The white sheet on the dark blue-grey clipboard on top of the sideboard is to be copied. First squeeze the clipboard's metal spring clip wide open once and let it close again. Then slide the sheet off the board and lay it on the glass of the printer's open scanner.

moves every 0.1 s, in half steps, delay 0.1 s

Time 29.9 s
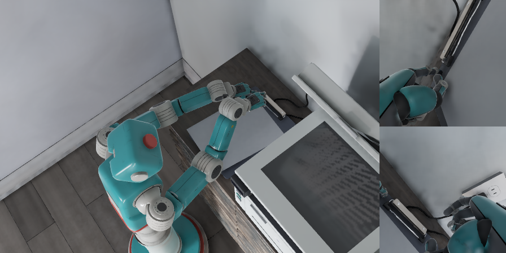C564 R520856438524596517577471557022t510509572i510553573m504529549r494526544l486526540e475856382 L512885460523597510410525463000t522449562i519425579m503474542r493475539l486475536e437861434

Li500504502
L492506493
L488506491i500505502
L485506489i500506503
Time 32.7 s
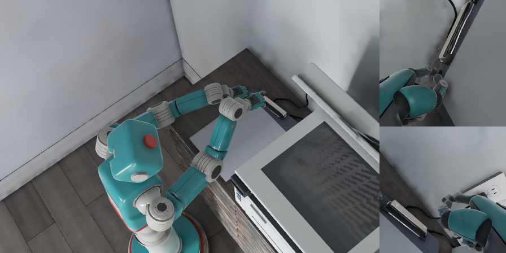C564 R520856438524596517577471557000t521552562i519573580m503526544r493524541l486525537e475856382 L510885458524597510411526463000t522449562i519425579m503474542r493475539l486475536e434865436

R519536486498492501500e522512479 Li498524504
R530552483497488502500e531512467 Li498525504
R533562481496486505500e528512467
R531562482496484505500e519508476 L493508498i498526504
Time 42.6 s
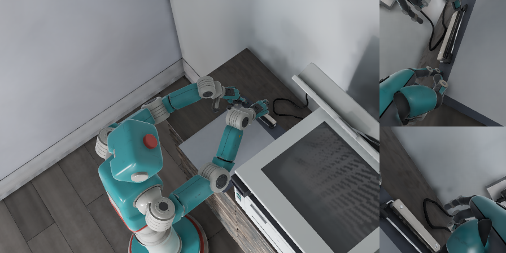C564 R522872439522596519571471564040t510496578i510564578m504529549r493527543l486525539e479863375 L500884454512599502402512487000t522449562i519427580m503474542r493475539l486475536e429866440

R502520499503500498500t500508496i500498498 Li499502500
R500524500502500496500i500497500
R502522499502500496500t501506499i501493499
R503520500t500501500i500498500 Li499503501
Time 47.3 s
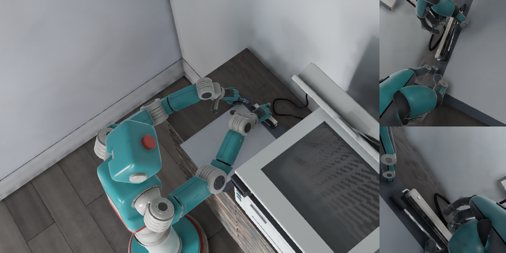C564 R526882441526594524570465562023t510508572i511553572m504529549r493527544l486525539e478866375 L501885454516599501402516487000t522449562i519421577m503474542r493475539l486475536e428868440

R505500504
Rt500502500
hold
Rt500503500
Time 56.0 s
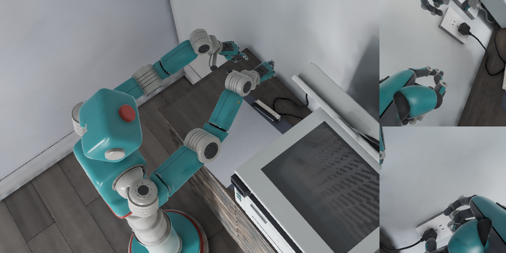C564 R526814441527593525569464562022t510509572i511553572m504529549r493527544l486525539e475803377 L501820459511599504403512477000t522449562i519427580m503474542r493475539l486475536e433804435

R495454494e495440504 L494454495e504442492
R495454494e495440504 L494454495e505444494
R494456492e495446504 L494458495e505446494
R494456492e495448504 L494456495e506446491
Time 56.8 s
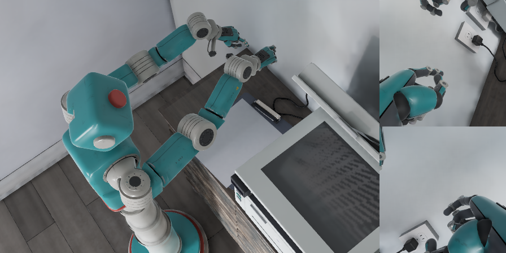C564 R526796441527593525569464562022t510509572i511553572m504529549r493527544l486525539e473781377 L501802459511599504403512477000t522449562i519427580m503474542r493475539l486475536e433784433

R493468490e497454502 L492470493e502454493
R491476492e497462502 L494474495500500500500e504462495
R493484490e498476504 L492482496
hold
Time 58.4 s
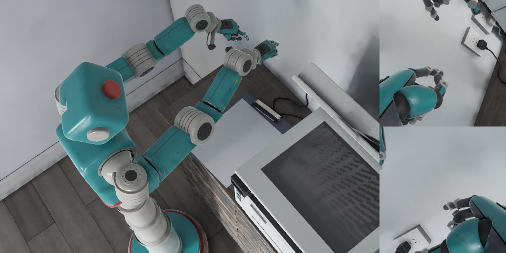C564 R526789441527593525569464562044t510495582i510569582m504529549r493527544l486525539e473773377 L501795459511599504403512477000t522449562i519427580m503474542r493475539l486475536e433775432

R492498493
R491498492t500503501i500497501
R483494480499494498500t500514501i500488501
R472492466496484495500i500488501e521558467
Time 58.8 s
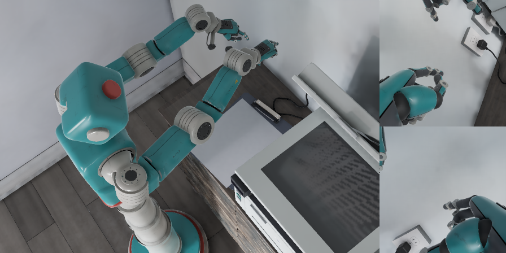C564 R525788441527593525569464563044t510494582i510567582m504529549r493527544l486525539e473773378 L501795459511599504403512477000t522449562i519427580m503474542r493475539l486475536e433775432

R458490449496472491500i500489500e528570450
R444488434494464489500t500498500i499500500r500500499e533562434
R433488425492458489500t500513498i501485498m500500499r500500498l501501499e535544420
R428490422489454486500t499501499i500498499m499500500r500500499l501500500e530532419
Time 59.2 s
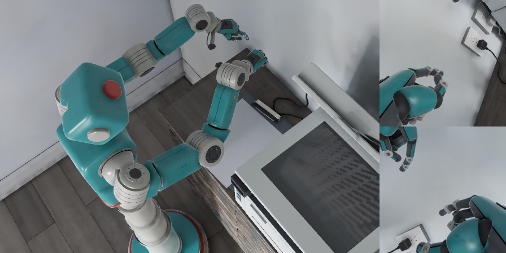C564 R516786431528592527552462577028t510505583i510556583m504529549r493527544l486525539e478787367 L501795459511599504403512477000t522449562i519427580m503474542r493475539l486475536e433776432

R426496423489452486500t499501499i500500499
R427508427491452487500t500497500m500500501r500500501
R427520435492452486500
R430530445496452488500
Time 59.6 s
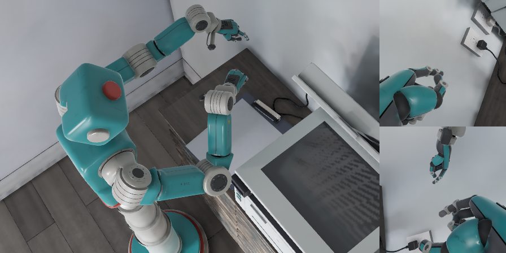C564 R501787415528591530518464592023t510508582i510553582m504529549r493527543l486525539e482795350 L501795459511599504403512477000t522449562i519427580m503474542r493475539l486475536e433776432

R431542457500454490500 L490506493
R431554467504454489500 L482518486
R430568472507454490500 L473532480500502500500
R431580477509454488500 L464544472498504501500
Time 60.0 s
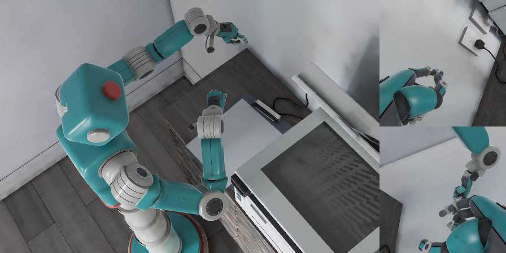C564 R487797407524589540483463592022t510509582i510553582m504529549r493527544l486525539e479802336 L500797457511599504403512478000t522449562i519427580m503474542r493475539l486475536e432779433

R430586479507454490500 L461552467498506501500
R430588479507454490500 L460556465e462558506
R431590474507454490500 L461558467500504500500
R433594470507454490500 L463558467500506503500
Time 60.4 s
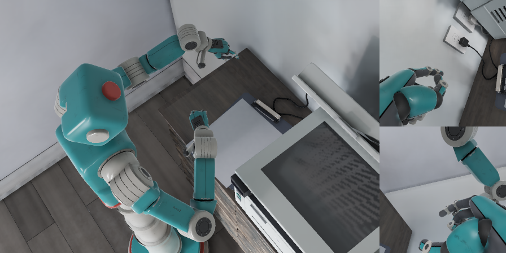C564 R472816402515584552452461578022t510509582i510553582m504529549r493527544l486525539e470809323 L493809451510599503403511481000t522449562i519427580m503474542r493475539l486475536e424793434

R435592466507454490500e469510468 L463556467500506503500
R434586461509454488500e469510475 L463556467498504501500
R438580459508454487500e474508482 L462556468498504501500
R445574456507456485500e478506487 L463556467500506500500
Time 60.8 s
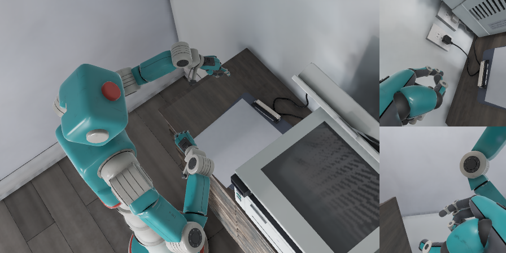C564 R459835395503580560426461555022t510509582i510553582m504529549r493527544l486525539e463811315 L485821444509600502402510484000t522449562i519427580m503474542r493475539l486475536e416804433

R460568455506460478500 L465558466500506500500
R478564457507464465500 L467558465498504501500
R494560458507470455500 L471556464500504503500
R501550457506472451500 L476556463500504503500
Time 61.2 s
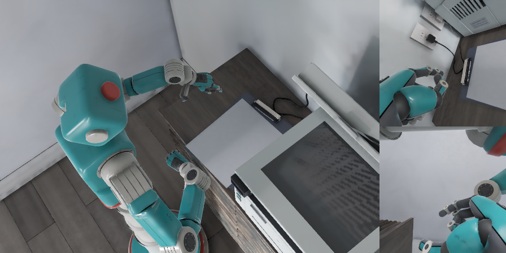C564 R452849386501577564408476531022t510509582i510553582m504529549r493527544l486525539e459811311 L479833437509600502401509488000t522449562i519427580m503474542r493475539l486475536e407811429

R505540459506472451500 L480556463500506500500
R506536461507472452500 L483558460500506500500
R510532463507472452500 L488558459498506501500
R513530463507474452500 L491558457498506501500
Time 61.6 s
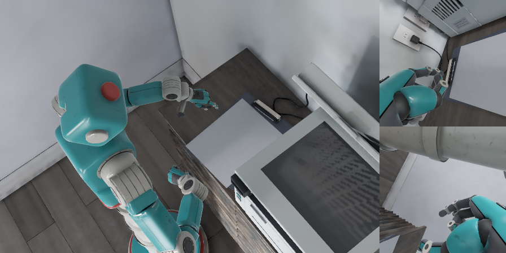C564 R454858378514571569401509511022t510509582i510553582m504529549r493527544l486525539e458809307 L475846429508600501401508492000t522449562i519427580m503474542r493475539l486475536e402816424

R514528465507474452500 L495556456498506501500
R514528465506474454500 L497558455500506503500
R516524468506472454500 L500558456501506502500
R516522471507472452500 L500558456500506500500
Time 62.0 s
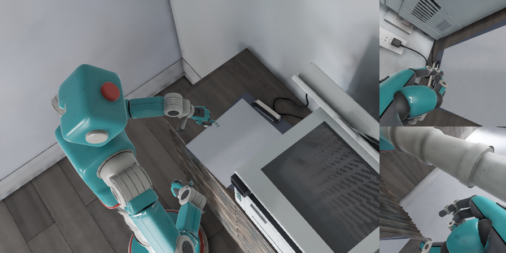C564 R457864370522561576409542493022t510509582i510553582m504529549r493527544l486525539e458806304 L475858419506600501400506496000t522449562i519427580m503474542r493475539l486475536e401819418

R516520471507474452500 L500556456498506501500
R517516473507474452500 L498556457498506501500
R518514474506474451500e512484493 L499554461500506500500
R517512475506474454500e515486497 L499550468500506500500
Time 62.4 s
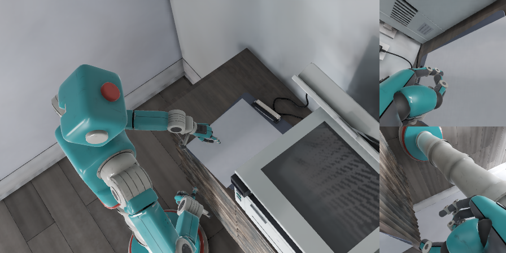C564 R462868364525548584432571480022t510509582i510553582m504529549r493527544l486525539e458803301 L475871410506600500400506500000t522449562i519427580m503474542r493475539l486475536e404820412

R516508478506472454500e508488494 L499542478
R515506479507472452500e497492492 L497536490
R511504482506476458500e491496492 L496528495
R508502487505482466500e490498493 L497520500
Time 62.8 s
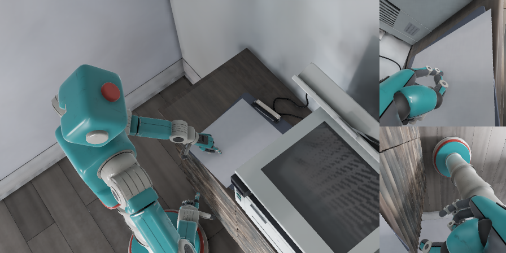C564 R466869360522535591465590474022t510509582i510553582m504529549r493527544l486525539e459801299 L475880406505600500400505503000t522449562i519427580m503474542r493475539l486475536e408820408

R504500492503488478500 L497512502
hold
hold
hold
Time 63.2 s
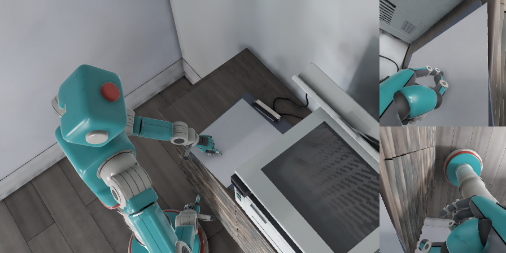C564 R467869358520531593479594473022t510509582i510553582m504529549r493527544l486525539e457801298 L475882406506600500400506503000t522449562i519427580m503474542r493475539l486475536e411819408

hold
hold
R496498505
L497498502
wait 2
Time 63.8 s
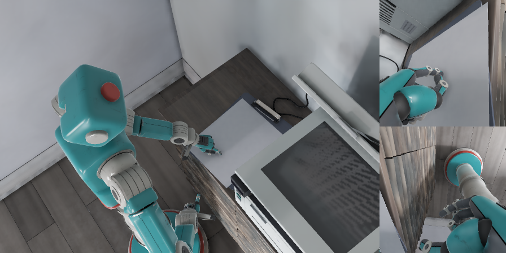C564 R467869359520531593478594474022t510509582i510553582m504529549r493527544l486525539e457801299 L475882406506600500400506502000t522449562i519427580m503474542r493475539l486475536e411819408

L497498500
hold
L497500500
L497504500
L497506500
R498498501
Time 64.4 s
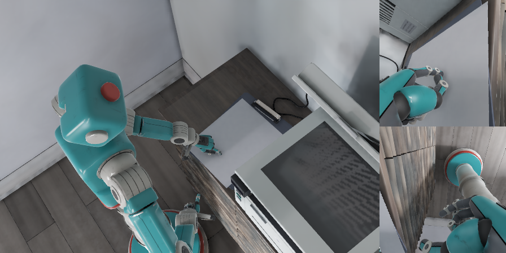C564 R467869359520531593478594473022t510509582i510553582m504529549r493527544l486525539e457801299 L475883406506600500400506502000t522449562i519427580m503474542r493475539l486475536e412819408

L492502499
L485502493i500502501
L478500487
L470500480i500504502
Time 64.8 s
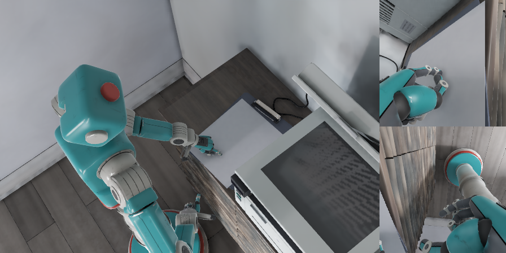C564 R467869359520531593478594473022t510509582i510553582m504529549r493527544l486525539e458801299 L475883406506600500400506502000t522449562i519425579m503474542r493475539l486475536e411819407

L466500478i500505502
L465502479
L470502483i500506502
L477502485
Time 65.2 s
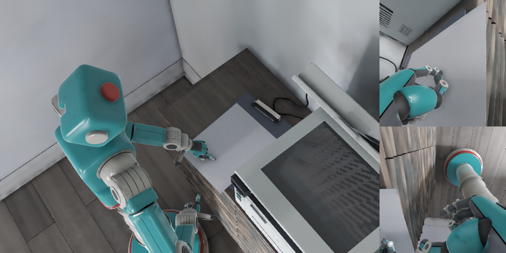C564 R467869359520531593478594473022t510509582i510553582m504529549r493527544l486525539e457801299 L469883401506600500400506502000t522449562i519425579m503474542r493475539l486475536e403822404

L484502492
Li501507503
hold
hold
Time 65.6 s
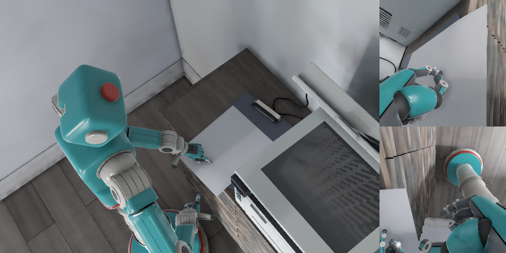C564 R467869359520531593478594473022t510509582i510553582m504529549r493527544l486525539e458801299 L466883399506600499400506502000t522449562i519425579m503474542r493475539l486475536e400823403

Li500508502
hold
hold
Li500508503
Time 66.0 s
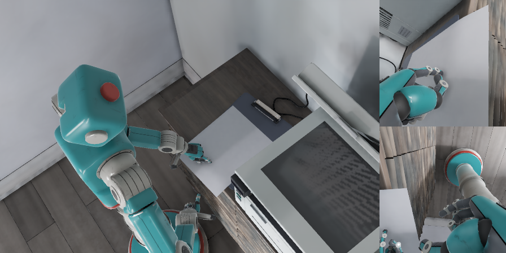C564 R467869359520531593478594473022t510509582i510553582m504529549r493527544l486525539e458801299 L466883399506600499400506502000t522449562i519427580m503474542r493475539l486475536e400823403

hold
R495502504502500499500
R492512513505502494500
R492522526510504490500
R490534540517506485500
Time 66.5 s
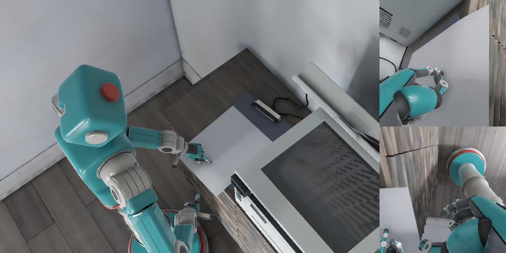C564 R466871361521528594481595476022t510509582i510553582m504529549r493527544l486525539e456803299 L466883399507600499400507502000t522449562i519427580m503474542r493475539l486475536e400823403

R487542549520508483500 Li500508502
R486546552520508480500
R488544551520508480500e438554568
R491538549519506481500e441546575 Li499508502
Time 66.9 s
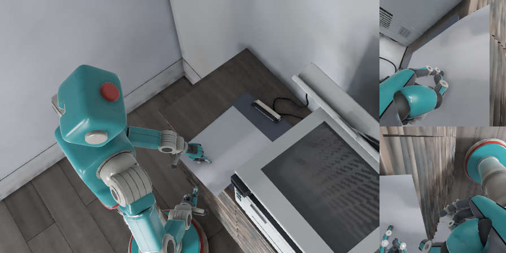C564 R465880371529511595493599491022t510509582i510553582m504529549r493527544l486525539e445814308 L466883399507600499400507502000t522449562i520427580m503474542r493475539l486475536e400823403

R490532547515504487500
R495520544
R502508540
R508504538
